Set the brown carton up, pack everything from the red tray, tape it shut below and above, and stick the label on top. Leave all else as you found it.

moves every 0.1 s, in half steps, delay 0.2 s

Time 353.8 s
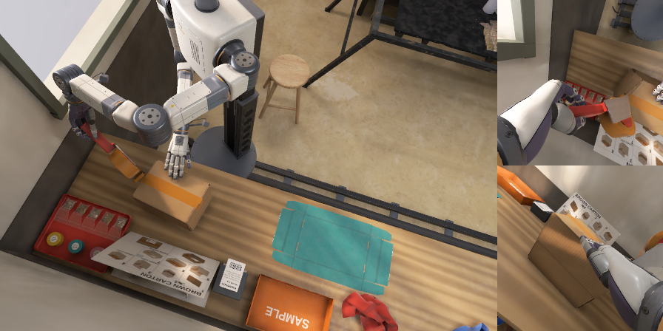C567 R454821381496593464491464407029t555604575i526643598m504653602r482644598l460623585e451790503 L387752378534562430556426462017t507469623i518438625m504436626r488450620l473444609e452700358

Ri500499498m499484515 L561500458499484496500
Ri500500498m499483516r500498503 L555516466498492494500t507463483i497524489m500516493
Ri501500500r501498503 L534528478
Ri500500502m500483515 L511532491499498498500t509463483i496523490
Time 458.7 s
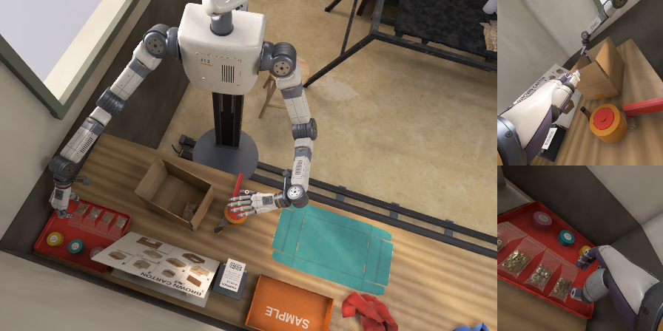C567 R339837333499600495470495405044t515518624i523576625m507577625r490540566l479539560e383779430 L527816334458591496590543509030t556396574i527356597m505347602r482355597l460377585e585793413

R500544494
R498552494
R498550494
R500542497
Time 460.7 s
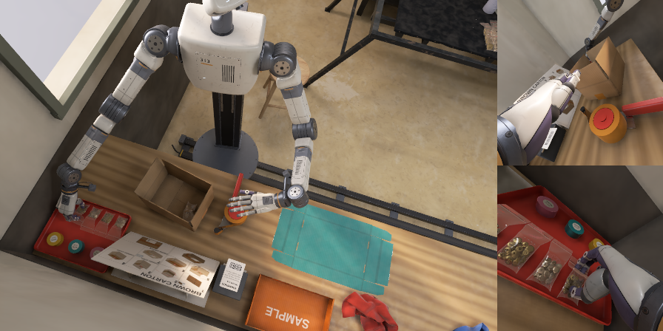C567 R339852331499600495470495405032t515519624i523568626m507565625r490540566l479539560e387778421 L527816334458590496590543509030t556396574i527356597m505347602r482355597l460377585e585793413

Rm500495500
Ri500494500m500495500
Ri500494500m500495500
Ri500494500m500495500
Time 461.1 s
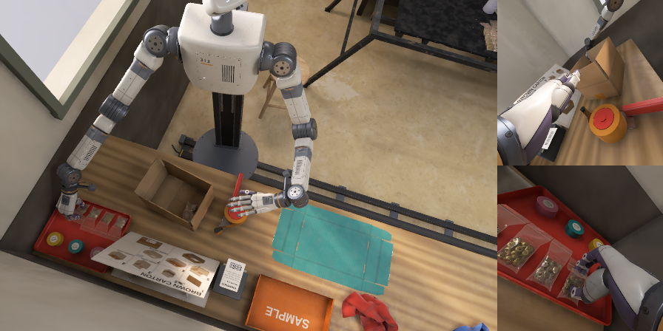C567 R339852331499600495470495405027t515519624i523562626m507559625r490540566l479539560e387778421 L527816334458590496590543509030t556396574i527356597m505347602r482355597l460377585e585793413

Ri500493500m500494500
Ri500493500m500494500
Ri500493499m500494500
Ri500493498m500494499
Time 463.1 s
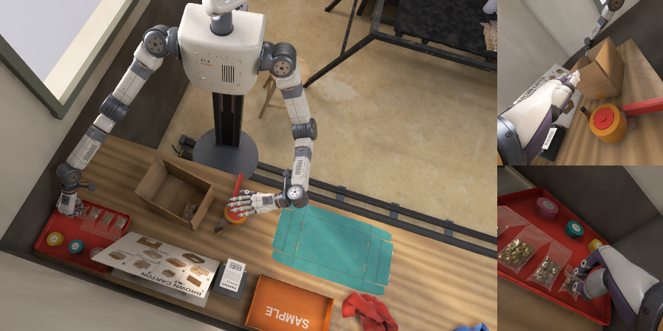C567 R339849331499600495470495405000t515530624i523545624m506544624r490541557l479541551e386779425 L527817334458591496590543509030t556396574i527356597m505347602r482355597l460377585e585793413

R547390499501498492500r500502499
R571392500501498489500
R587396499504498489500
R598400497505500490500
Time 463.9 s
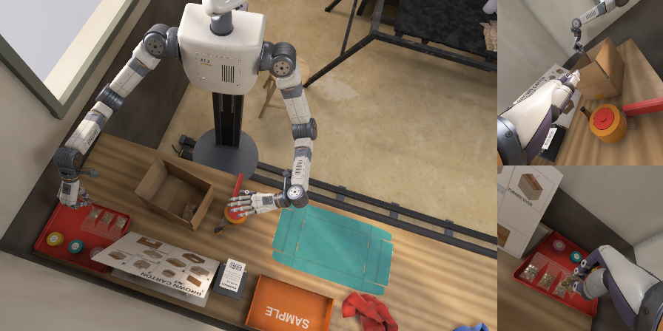C567 R366806331507600497470500405000t515530624i523546624m506544624r490543556l478542551e382780434 L527816334458591496590543509030t556396574i527356597m505347602r482355597l460377585e585793413

R623430505501504507500t501514496
R631438505498500510500
R634448509493498514500
R637464512490494513500
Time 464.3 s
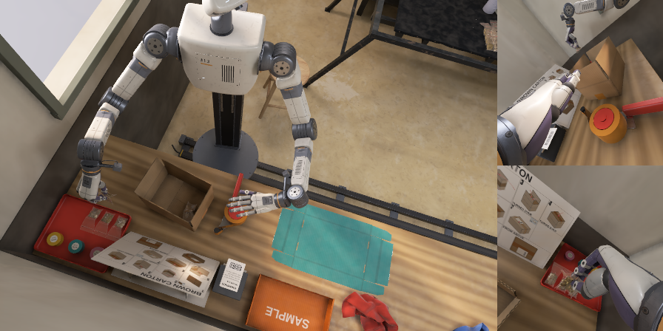C567 R392790333502600497467498406000t516531624i524546624m506545624r490543556l478542551e387782428 L527816334458591496590542509030t556396574i527356597m505347602r482355597l460377585e585793413

R639476515486490512500
R639494517487484509500
R638510519487478506500
R633526520491470502500t500514496
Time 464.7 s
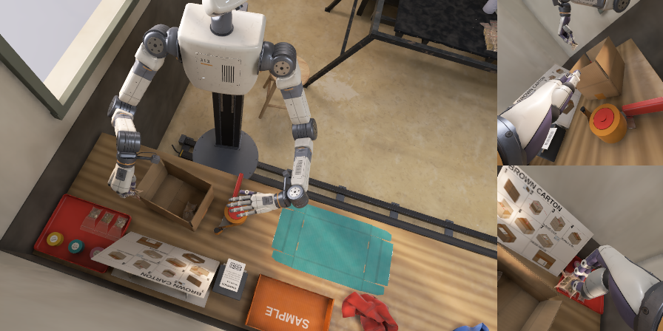C567 R421783336493599488473486405000t516531624i524546624m506545624r490543556l478542551e397786423 L527816334458591496590542509030t556396574i527356597m505347602r482355597l460377585e585793413

R627540522496464495500
R606544519501464492500e523520514
R578538514503470492500
R543524507503482495500
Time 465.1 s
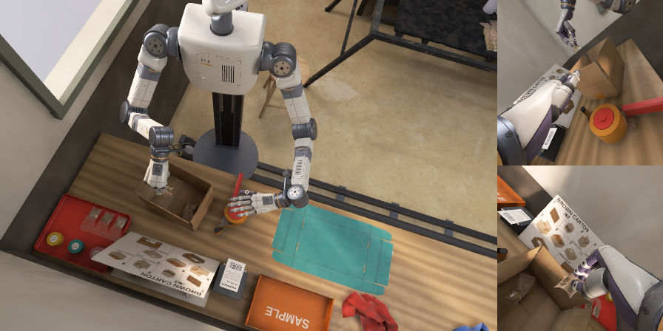C567 R450789340496598481495481402000t516531624i524546624m506544624r490543556l478542551e405792424 L527816334458591496590542509030t556396574i527356597m505347602r482355597l460377585e585793413

R515510503
hold
hold
hold
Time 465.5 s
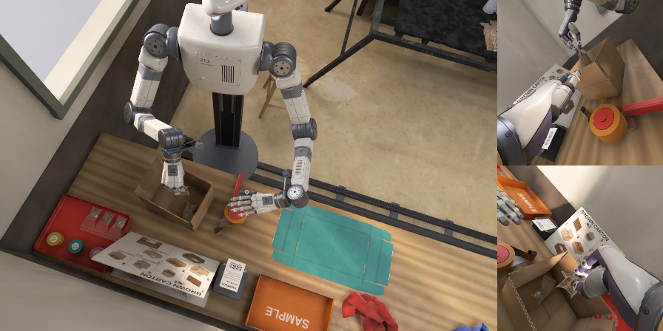C567 R458793342501598483506482402000t516531624i524546624m506545624r490543556l478542551e406793425 L527816334458591496590542509030t556396574i527356597m505347602r482355597l460377585e585793413

hold
hold
hold
hold
R498498501
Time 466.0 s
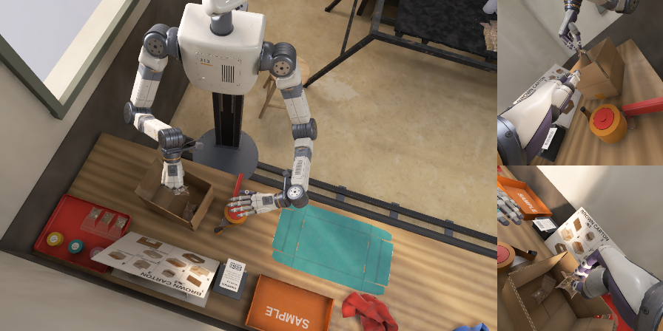C567 R458793342501598483505483402000t516531624i524546624m506545624r490543556l478542551e406793425 L527817334458591496590543509030t556396574i527356597m505347602r482355597l460377585e585793413

hold
hold
hold
hold
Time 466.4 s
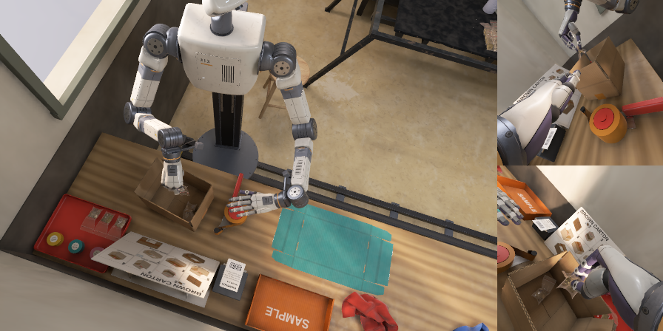C567 R458793342501598483505483402000t516531624i524546624m506544624r490543556l478542551e406793425 L527816334458591496590543509030t556396574i527356597m505347602r482355597l460377585e585793413

hold
R500524497504500499500
R499550496509500498500
R498580494513498497500
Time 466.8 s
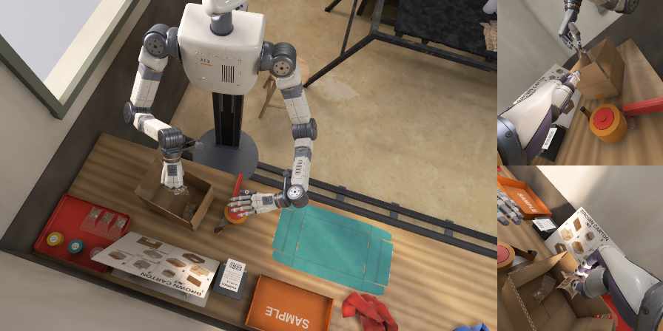C567 R458794342501598483505483402000t516531624i524546624m506544624r490543556l478542551e406793426 L527816334458591496590543509030t556396574i527356597m505347602r482355597l460377585e585793413

R495602491517498496500
R495614491520500496500
R498612491519500494500
R498608491519498494500
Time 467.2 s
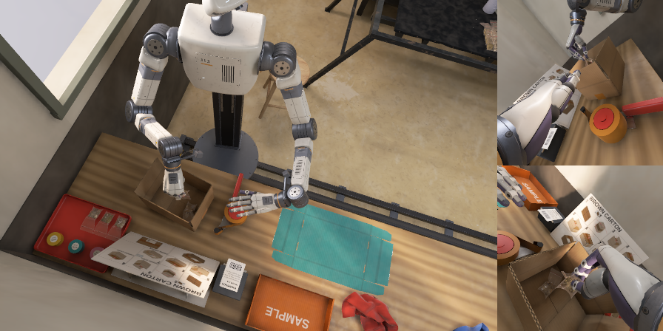C567 R457812341504600494506494400000t516531624i524546624m506544624r490543556l478542551e407796430 L527816334458591496590543509030t556396574i527356597m505347602r482355597l460377585e585793413

R496596493517498496500
R498578494513500497500
R499558496509500498500
R497540497506500498500
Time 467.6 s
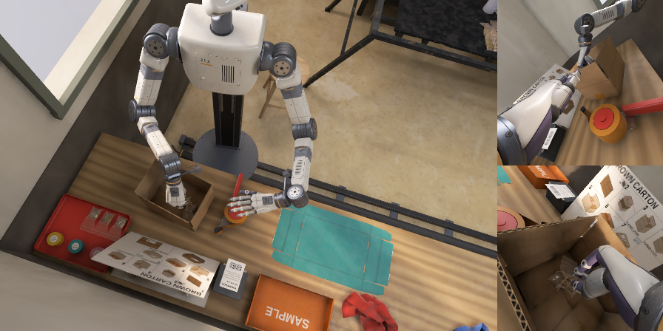C567 R457835340507599508507508401000t516531624i524546624m506545624r490543556l478542551e410797431 L527816334458591496590542509030t556396574i527356597m505347602r482355597l460377585e585793413

R497528497504500499500
R499514498t500510497i499500500m500502499r500499502l500499501
Rt499502499i501512502m500514501r500499504l501498505
Rt499496500i501519501m500519501r500496507l501498508
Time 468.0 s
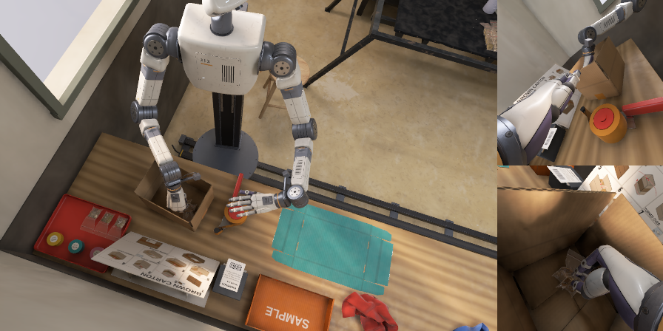C567 R456843339508599513507512401000t516531624i524546624m506545624r490543556l478542551e411798430 L527816334458591496590542509030t556396574i527356597m505347602r482355597l460377585e585793413

Rt499493501i501519501m500521501r500498508
Ri499513499m500512500
Rm500505500l500500502
Rt500499500i499501499
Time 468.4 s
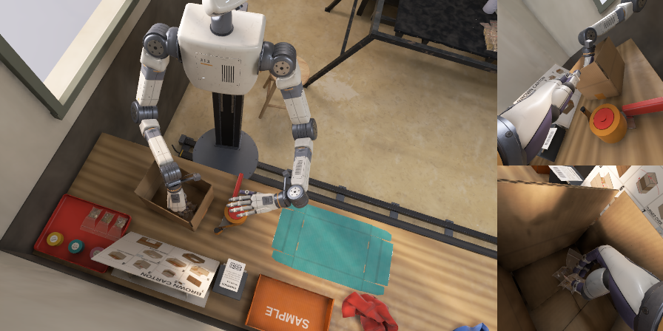C567 R456843339508599513507512401022t515528624i525565626m506565625r490540564l479539558e411798430 L527816334458591496590543509030t556396574i527356597m505347602r482355597l460377585e585793413

Rr500500501
hold
hold
hold
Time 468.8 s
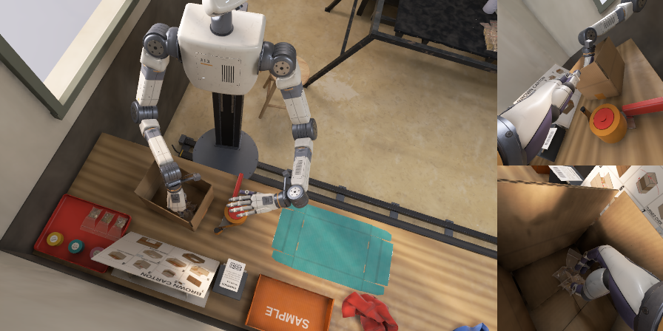C567 R456843339508599513507512401026t515526624i523568625m506567625r490540566l479539560e411798430 L527816334458591496590543509030t556396574i527356597m505347602r482355597l460377585e585793413

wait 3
R501484502497500500500
R501464502493500501500
R501436504490500503500e483494502
R502412509485502505500e480492501
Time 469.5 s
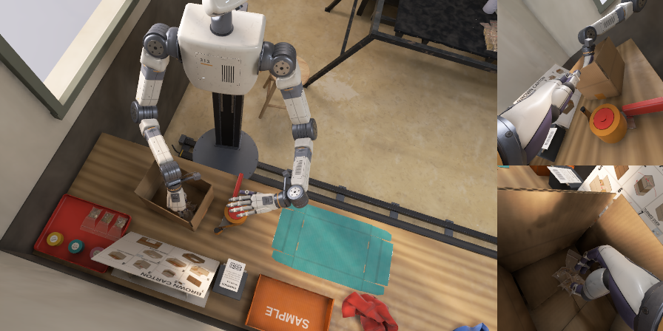C567 R457839339508599510507510401026t515526624i523568625m506567625r490540566l479539560e410798431 L527817334458591496590543509030t556396574i527356597m505347602r482355597l460377585e585793413

R505390509480502504500
R506378510478500505500
R503372510477500507500
R495380510480502507500t500493500i500506500m500507500
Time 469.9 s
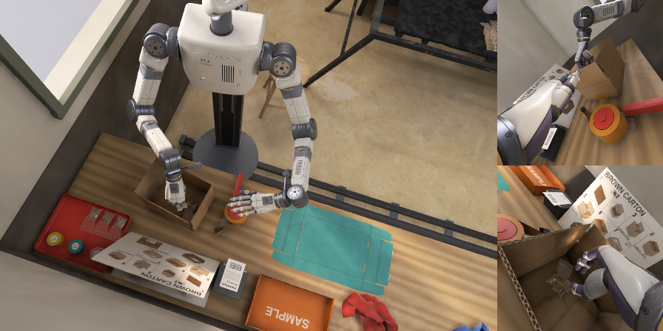C567 R457817341505600496506496400026t515526624i523568625m506567625r490540566l479539560e407796431 L527816334458590496590543509030t556396574i527356597m505347602r482355597l460377585e585793413

R465406499494506508500t500491500i500509500m500509500
R429438488511508509500
R397468478521510509500
R377492474521510506500
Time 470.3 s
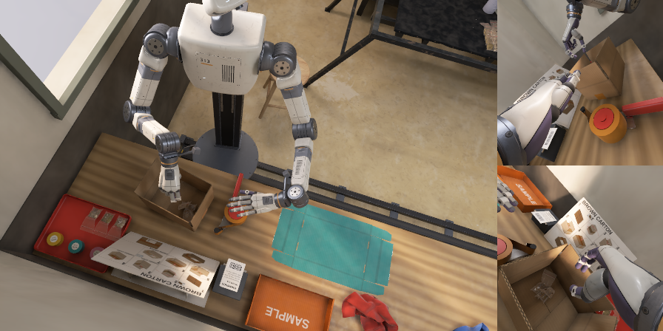C567 R450796341498600490503490400042t515519624i524575625m506575625r490540566l479539560e403791425 L527816334458590496590543509030t556396574i527356597m505347602r482355597l460377585e585793413

R369506473518512503500
R367514475513512500500
R368522476506512498500
R372532481502512496500
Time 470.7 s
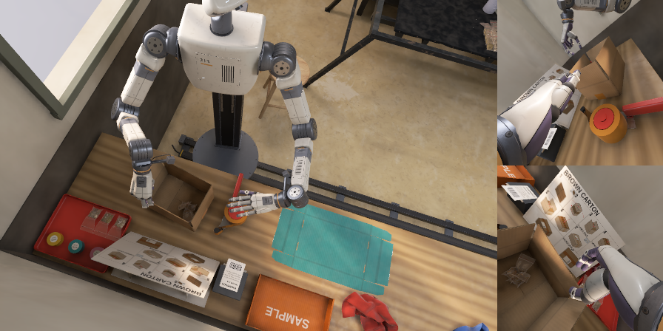C567 R422796335496600504494504400044t515518624i524577625m506576625r490540566l479539560e393784424 L527816334458590496590543509030t556396574i527356597m505347602r482355597l460377585e585793413

R374542482499514496500
R376548485495514497500
R380556490492514497500
R382564491490514498500
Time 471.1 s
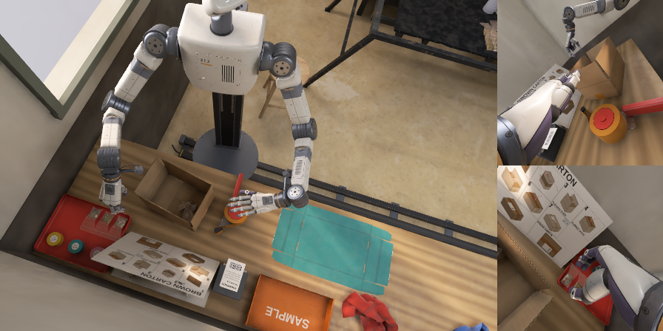C567 R395805331500600504485504401044t515518624i524577625m506576625r490540566l479539560e386782430 L527816334458590496590543509030t556396574i527356597m505347602r482355597l460377585e585793413

R388572493492514499500
R395578495491512502500
R400588497493512504500
R408590497494510502500
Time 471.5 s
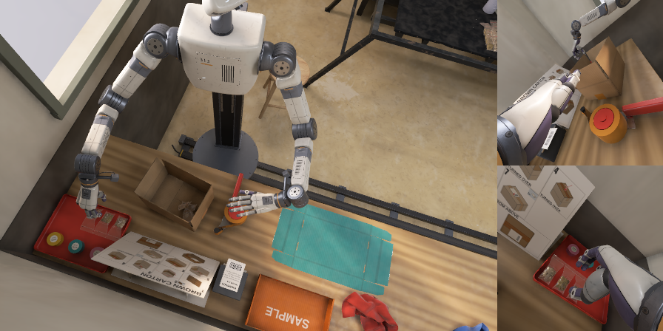C567 R371820329501600498475499403044t515518624i524577625m506576625r490540566l479539560e383782434 L527816334458590496590543509030t556396574i527356597m505347602r482355597l460377585e585793413

R429576498495506504500
R452556496
R479530497500502503500
R494510500
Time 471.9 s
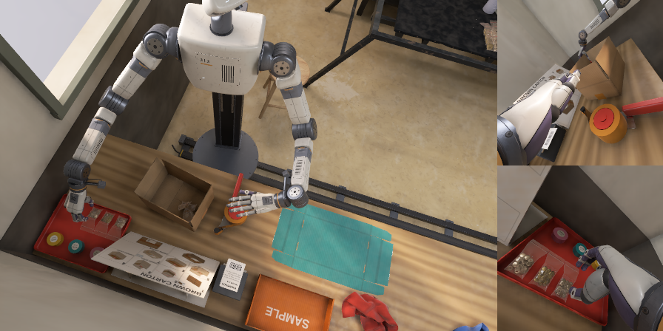C567 R354836328499600496471496404044t515518624i524577625m506576625r490540566l479539560e384782432 L527816334458591496590542509030t556396574i527356597m505347602r482355597l460377585e585793413

hold
hold
hold
hold
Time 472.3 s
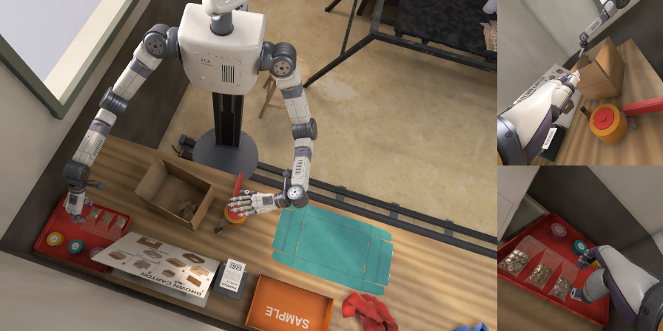C567 R354837328499600496470495405044t515517624i524577625m506576625r490540566l479539560e385782432 L527816334458591496590543509030t556396574i527356597m505347602r482355597l460377585e585793413

R500512497
R500526494
R499542493
R499554493
R499552496
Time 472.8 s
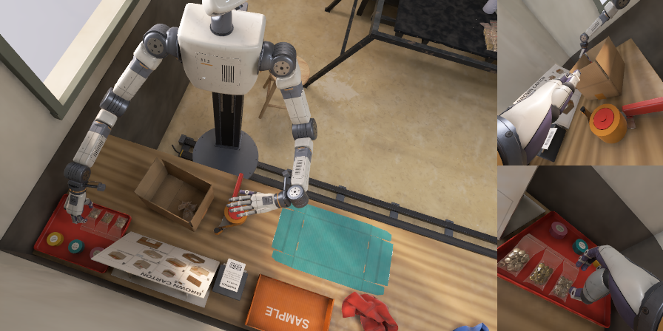C567 R353841327499600496470495405044t515518624i524577625m506576625r490540566l479539560e386782429 L527816334458591496590543509030t556396574i527356597m505347602r482355597l460377585e585793413

R500540497
R500528500
R500518500
hold
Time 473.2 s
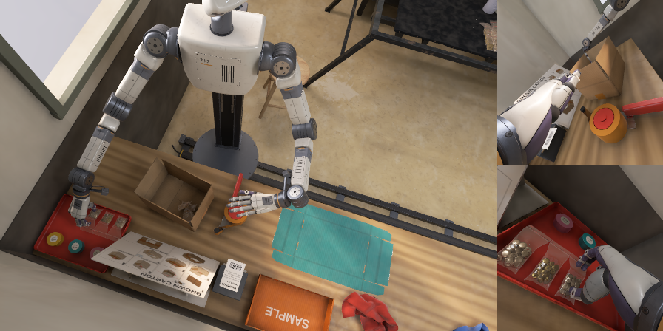C567 R353851326499600496470495405044t515518624i524577625m506576625r490540566l479539560e389783425 L527817334458591496590542509030t556396574i527356597m505347602r482355597l460377585e585793413

hold
R501506502
Rt500506500i500496500m500495500
hold
hold
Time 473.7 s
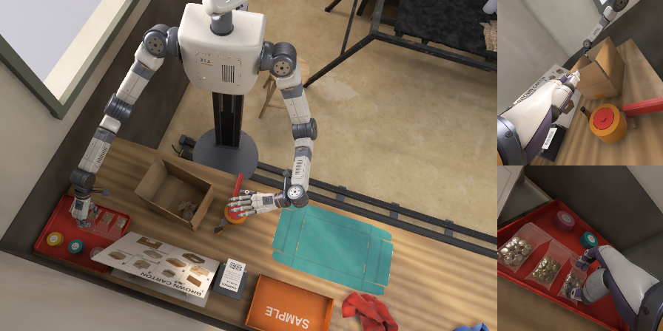C567 R353852326499600496470495405044t515518624i524576625m506576625r490540566l479539560e390783425 L527816334458590496590543509030t556396574i527356597m505347602r482355597l460377585e585793413

Rt500505500i500496500m500495500
Rt500505500
Ri500497500m500495500
Rt500506499i500497500m500495500
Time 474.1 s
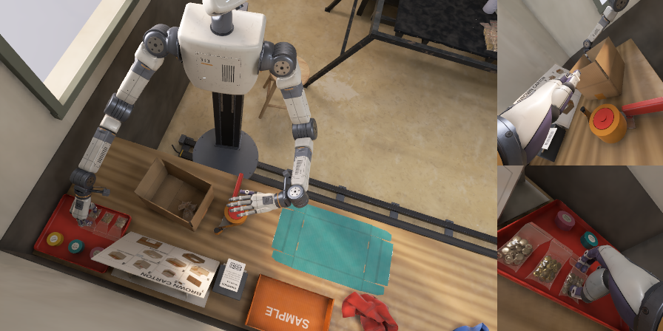C567 R353852327499600496470496405035t515521625i523571625m506570625r490540566l479539560e390783425 L527816334458590496590543509030t556396574i527356597m505347602r482355597l460377585e585793413

Rt501506499i500497500m500495500
Ri500497500m500495500
Rt500505500i500497500m500495500
Ri500497500m500495500
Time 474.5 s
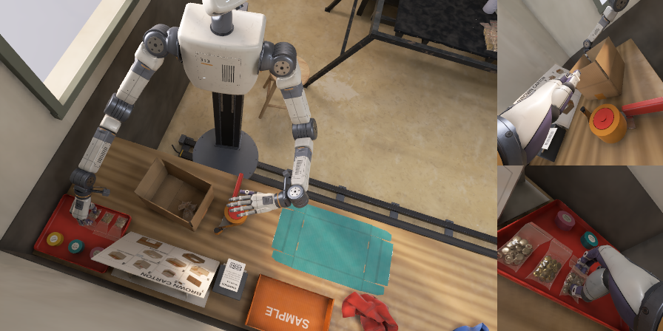C567 R353852327499600496470496405027t515524624i523568625m506565625r490540566l479539560e390783425 L527816334458590496590543509030t556396574i527356597m505347602r482355597l460377585e585793413

Rt500505500i500497500m500495500
Rt500506500i500497501m500495500
Rt501507500i500497501m500495500
Ri500496500m500494499
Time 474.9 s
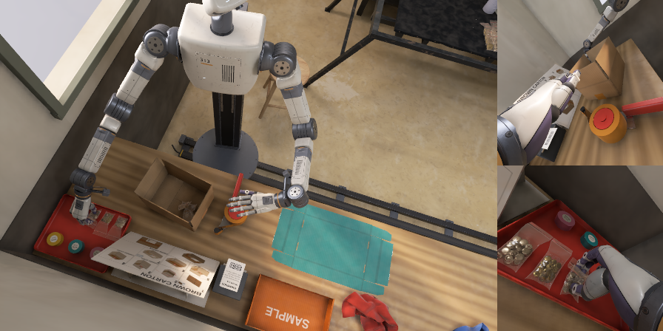C567 R353852327499600496470495405021t514526625i523564625m506559626r490540566l479539560e390783425 L527816334458590496590543509030t556396574i527356597m505347602r482355597l460377585e585793413

Rt501503499i500494499m500494499
Ri500494500m500494500
Ri500495500m500495500
Ri500495500m500495500
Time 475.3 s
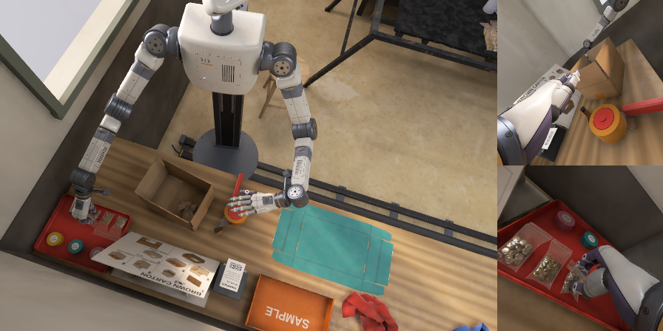C567 R353852327499600496470495405013t515528625i524559625m506554625r490540566l479539560e390783425 L527816334458590496590543509030t556396574i527356597m505347602r482355597l460377585e585793413

Ri500494500m500495500
Ri500494500
Ri500494499m500497499
Rt500505499i499497498
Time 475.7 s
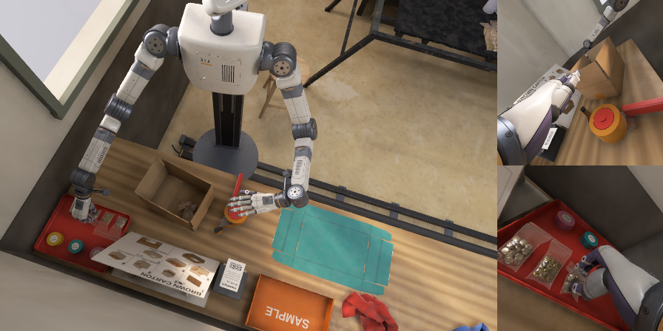C567 R353852327499600496470495405009t515527625i524554626m506548626r490540566l479539560e390783425 L527816334458590496590543509030t556396574i527356597m505347602r482355597l460377585e585793413

Rt501511498i499495498m499496498r500500499l500500499
Rt501517496i498495498m499494497r500500497l501500497
Rt501518495i498494498m499493496
Ri498494498r500500497
